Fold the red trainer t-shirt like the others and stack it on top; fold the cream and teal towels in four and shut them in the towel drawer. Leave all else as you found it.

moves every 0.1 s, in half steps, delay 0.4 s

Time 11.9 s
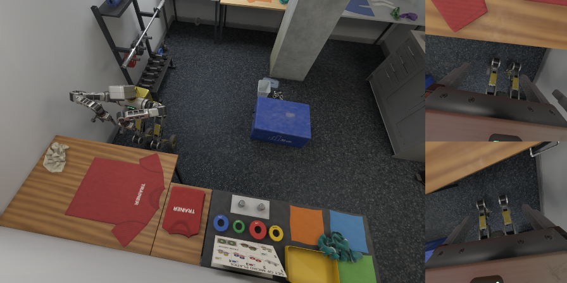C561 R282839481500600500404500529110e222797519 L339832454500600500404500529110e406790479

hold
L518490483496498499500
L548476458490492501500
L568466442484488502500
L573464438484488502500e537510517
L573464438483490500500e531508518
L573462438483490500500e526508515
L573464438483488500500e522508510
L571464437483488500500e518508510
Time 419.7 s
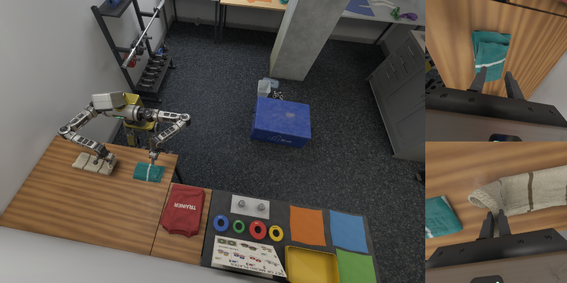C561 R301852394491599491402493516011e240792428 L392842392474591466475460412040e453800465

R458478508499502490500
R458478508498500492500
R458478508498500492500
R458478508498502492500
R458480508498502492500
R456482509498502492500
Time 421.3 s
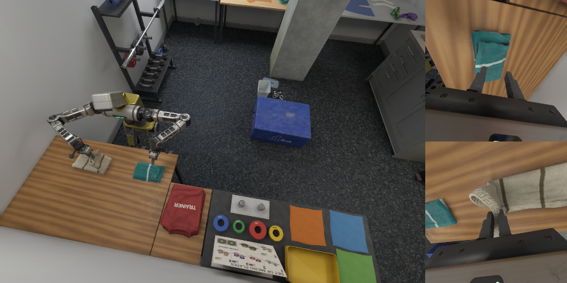C561 R268842400514598487403516520011e207795456 L392842392474591466475460412040e453800465

R454518508498502492500
R457518507499502490500
R457518507499502490500
R456520509498502489500
R457524507499502490500
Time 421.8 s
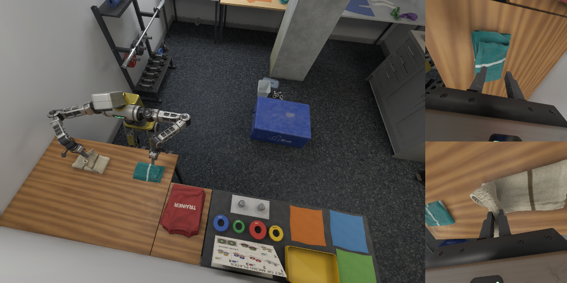C561 R253845403523596485406526523010e200799472 L392843392474591466475460412040e453800465

R458530508499502490500
R461532508499502490500
R461534508499502490500
R461534508499502490500
R461534508498502489500
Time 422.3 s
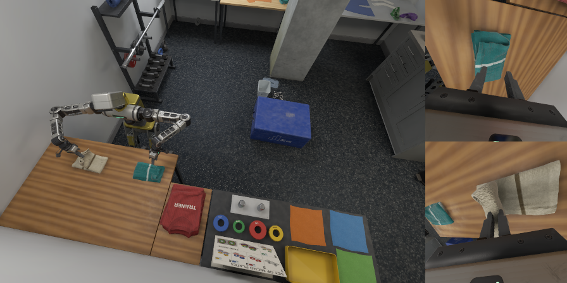C561 R241851405533593484410536524009e197802482 L392842392474591466475460412040e453800465

R461534508498502489500
R461536508499502490500
R462536506499504490500
R465536505499502490500
R467536507499502490500
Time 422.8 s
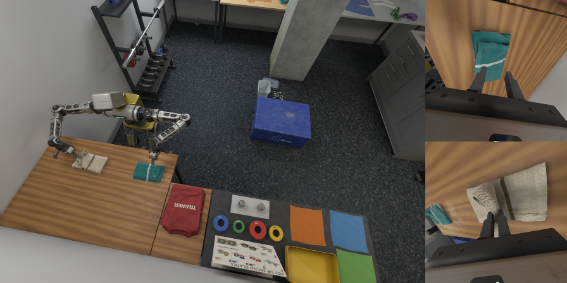C561 R232859407541590482414544525009e196804488 L392842392474591466475460412040e453800465

R471536504499502490500
R481528499500500493500e504528498
R491516499498498496500e504544501
R488514504499500497500e506550509
R489510502e508552506
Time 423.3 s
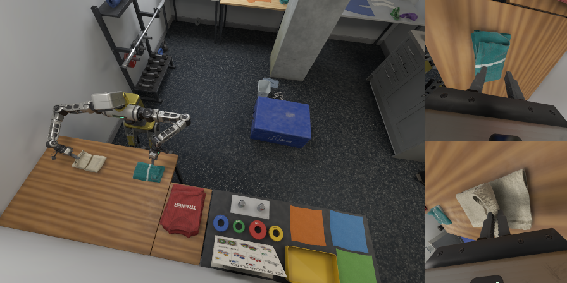C561 R222869409549585481419553527009e196806490 L392842392474591466475460412040e453800465

R491510499499500497500e511554505
R489512502499502497500e513554506
R487510505499504497500e510538507
hold
hold
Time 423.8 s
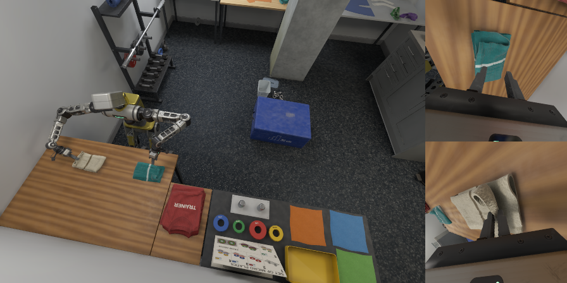C561 R218874409553583480422556527009e197817491 L392842392474591466475460412040e453800465

hold
hold
R500500500
hold
hold
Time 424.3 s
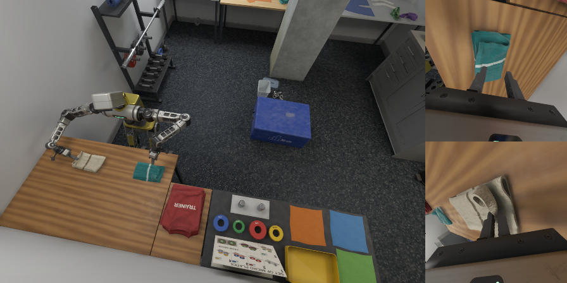C561 R216876410554582479423558528008e199824492 L392842392474591466475460412040e453800465

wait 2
R492504502506506502500
R485508504511510502517
R488504504508508503500
R493498503
R494498501
R493500503
R485502504502500508500
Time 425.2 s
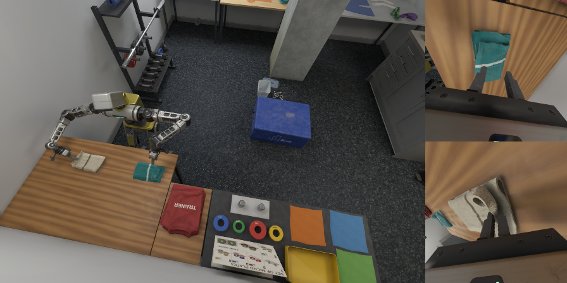C561 R214877410552583481424556534024e199824492 L392842392474591466475460412040e453800465

R475504505503500517500
R471504504503500521500
R471504504504500519500
R472502505503500514500
R477502506502502508500
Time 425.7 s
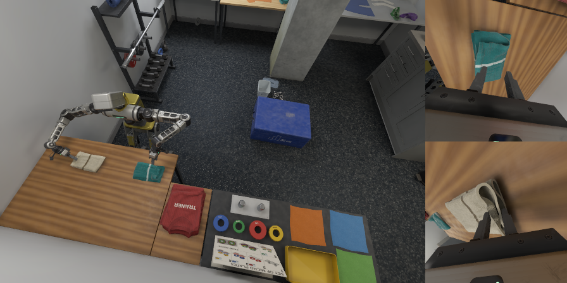C561 R211877411548586481422552535026e199823492 L392842392474591466475460412040e453800465

R477502506503502507500
R475502505503502507500
R476500503501504506500
R478498504501504506500
R484488506501508503500
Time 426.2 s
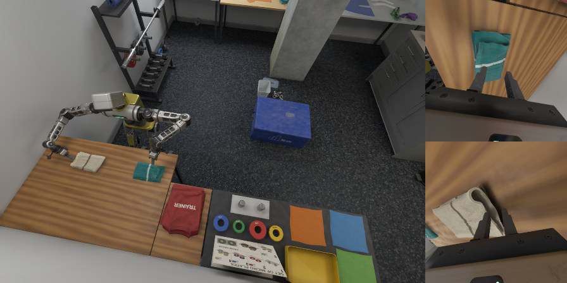C561 R204878413536592483416540537025e198821492 L392842392474591466475460412040e453800465

R491476506502512501500
R497470505500512500500
R497468505500512500500
R494470506500514500500
R494470506500514500500
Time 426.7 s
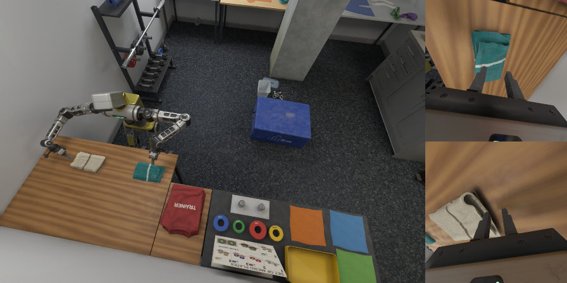C561 R198876414531593483417536543025e198818494 L392842392474591466475460412040e453800465

R497470505500512500500
R497472505499512502500
R498482503
R499494502500502500500
hold
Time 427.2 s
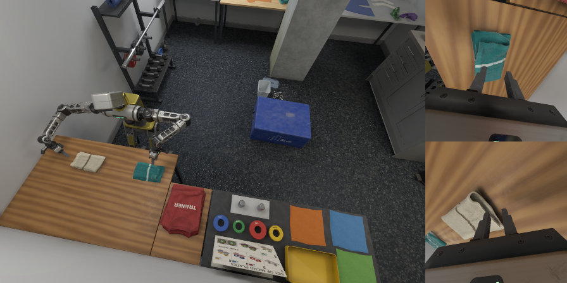C561 R197868416529593479422536552025e197813497 L392842392474591466475460412040e453800465

hold
hold
B494500500
B484500500
B473500500
B463500500
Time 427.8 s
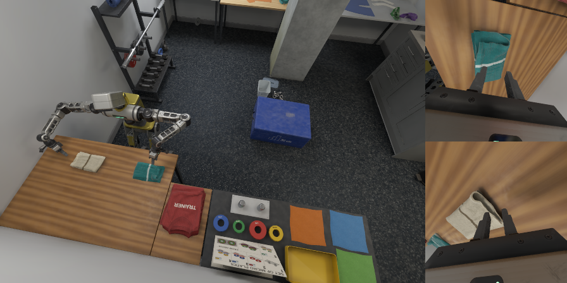C561 R196865416527594478424535555025e196810499 L392842392474591466475460412040e453800465

B453500500
B445500500
B440500500
B436500501
B434500501
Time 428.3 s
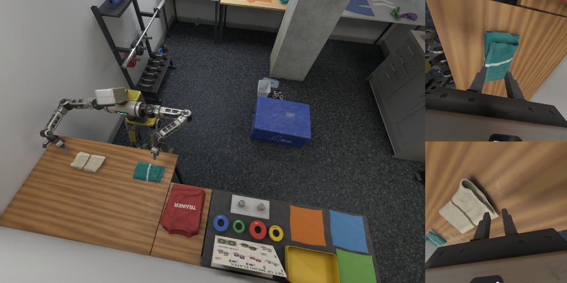C561 R199865432527594478424535555025e199810515 L395843407475591467475460412040e456800481

B434500500
B437500500
B441500500
B446500500
B453500500
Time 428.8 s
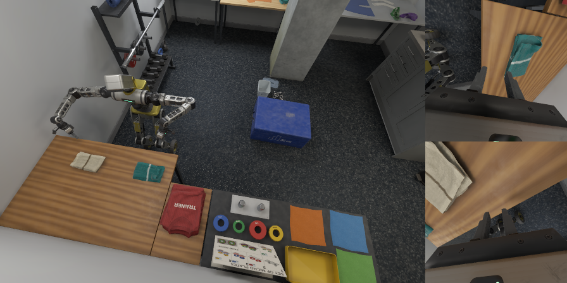C561 R205865466527594478424535555025e205810549 L401842442475591466475460412040e462800515

B462500500
B473500500
B484500500
hold
hold
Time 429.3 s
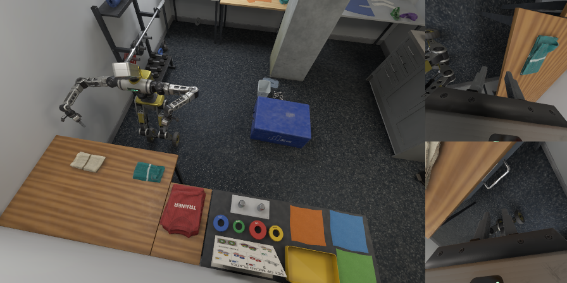C561 R210865492527594478424535555025e209810572 L406842468475591466475460412040e466800539

R500504500500502500503 B500500500
R502514504494514501500
R504524508488528499503
R507528507487534498500
R507530507487534498503
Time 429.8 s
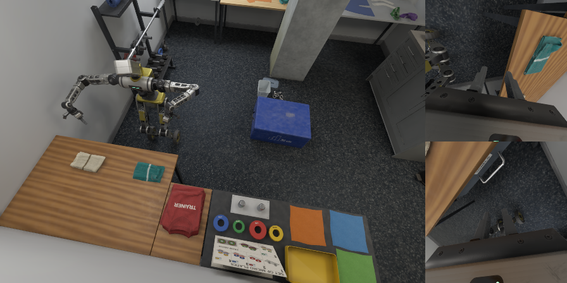C561 R211865497527594478424535555029e210810580 L407843473475591466475460412040e468800547

R506530509487534498500
R503530509486536500500
R503530509486536500500
R503526509488532499500
R504514505491518499500e503478492
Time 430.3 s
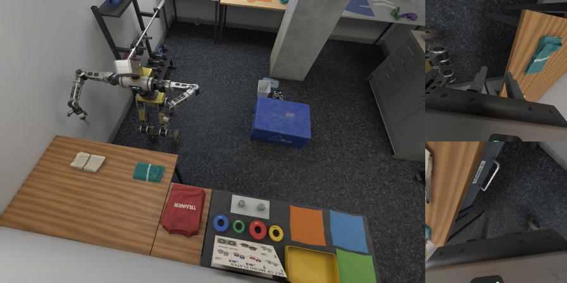C561 R212873500519590460443543570035e211796588 L407842474475591466475460412040e468800547

R502504501496506499503e502480487
Re502476482
Re503476478
Re503476481
Re503478481
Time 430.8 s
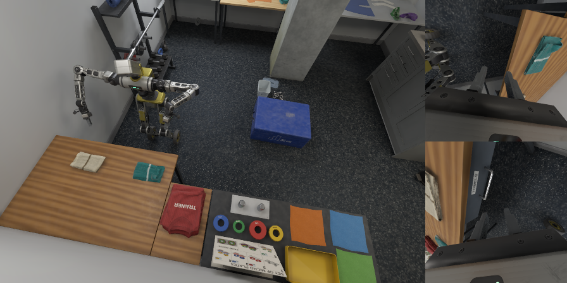C561 R213878502509586449460550577035e212789588 L407842474475591466475460412040e468800547

R500500500e505478479
Re505478479
Re505482479
Re505484482
Re505486482
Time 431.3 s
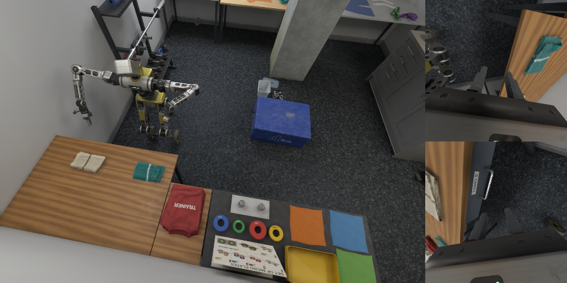C561 R213878502509586449460550577038e213781582 L407842474475591466475460412040e468800547

R500500500500500500503
R500510500497510501500
R502522501491524499500
R502534497485528497500
R502538489478524493500
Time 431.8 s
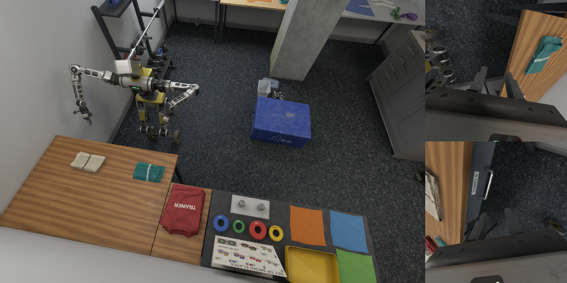C561 R213878502509586449460550577038e214778578 L407842474475591466475460412040e468800547

R502542482475520490500
R500544478472520491500e480592537
R502538479478516493500e486586539
R503524485486510496500
R499514490491506496500
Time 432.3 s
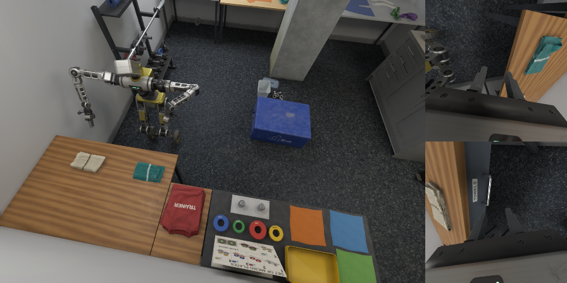C561 R213886500501578438477561576041e213781573 L407843474475591466475460412040e468800547

R492510497492508497500e500538529
R481506504493510500500e503534536
R482506502492508502500e504536534
R499512494492506497500
R515522481489506495500e510562521
